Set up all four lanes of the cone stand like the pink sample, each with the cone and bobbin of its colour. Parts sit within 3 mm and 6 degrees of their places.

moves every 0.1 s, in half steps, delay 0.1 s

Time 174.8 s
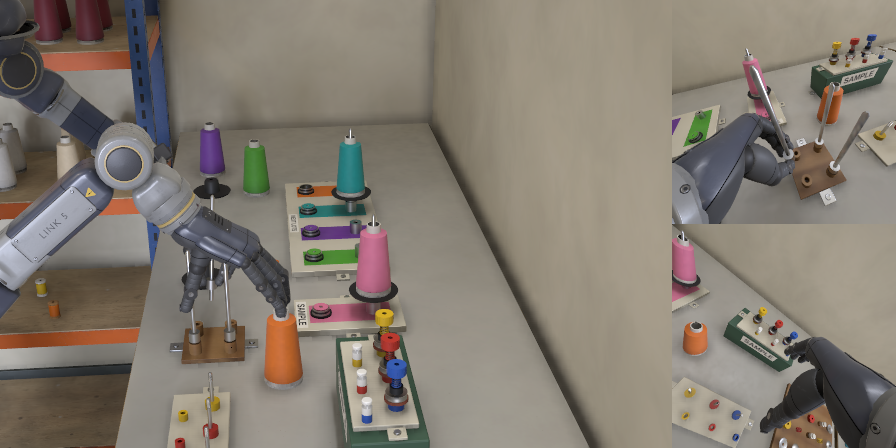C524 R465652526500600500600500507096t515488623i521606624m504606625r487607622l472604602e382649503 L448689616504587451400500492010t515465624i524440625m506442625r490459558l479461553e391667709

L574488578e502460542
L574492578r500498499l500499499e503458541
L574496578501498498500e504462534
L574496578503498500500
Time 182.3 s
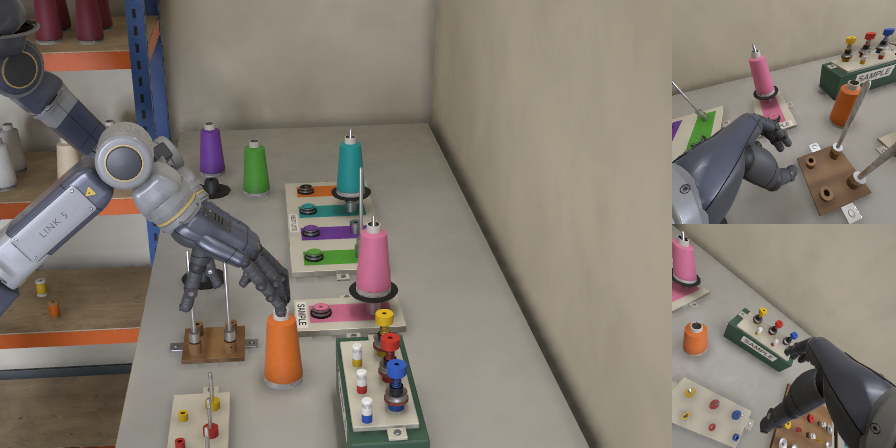C524 R465652526500600500600500507096t515488623i521606624m504606625r487607622l472604602e382649503 L453694616504587451400501492029t515475624i524431626m507431625r490460566l478461559e387671708

L501508429497500500500e539502449
L500504456
L498500483
L498498496
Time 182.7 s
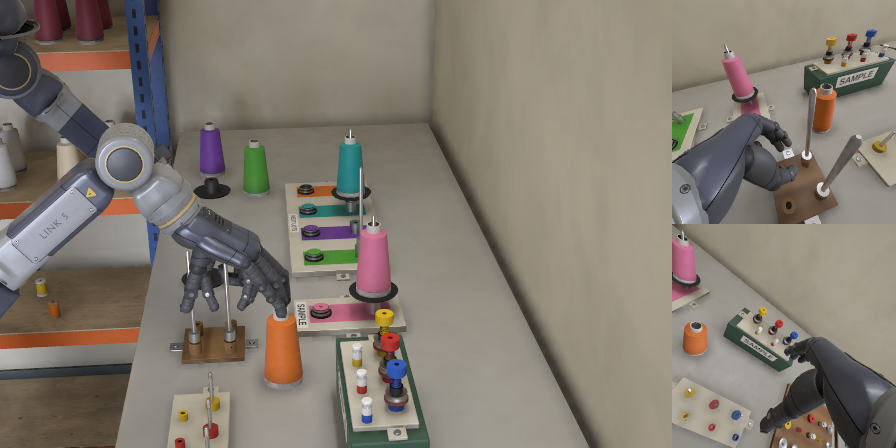C524 R465653526500600500600500507096t515488623i521606624m504606625r487607622l472604602e382649503 L453695603504587451400500492029t515475624i524431626m507431625r490460566l478461559e395671697

hold
hold
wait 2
L498506496
L499512489
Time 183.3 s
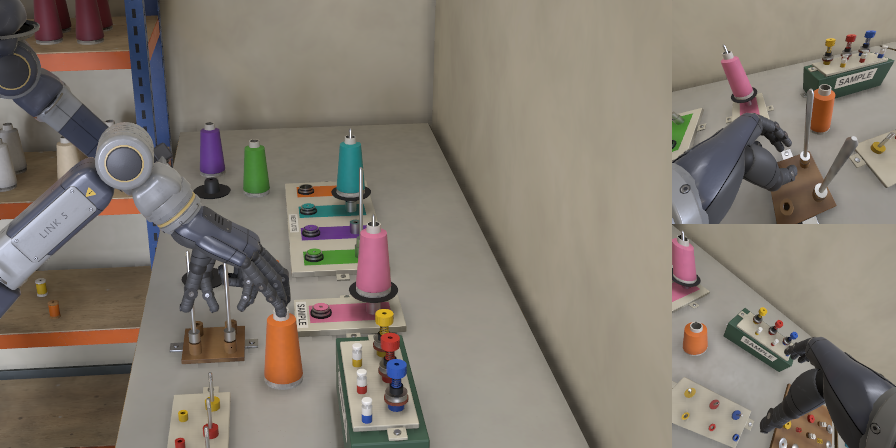C524 R465652526500600500600500507096t515488623i521606624m504606625r487607622l472604602e382649503 L454695602504587450400500492029t515475624i524431626m507431625r490460566l478461559e396671697

L499518482
L500524477
L500522477
L498516480
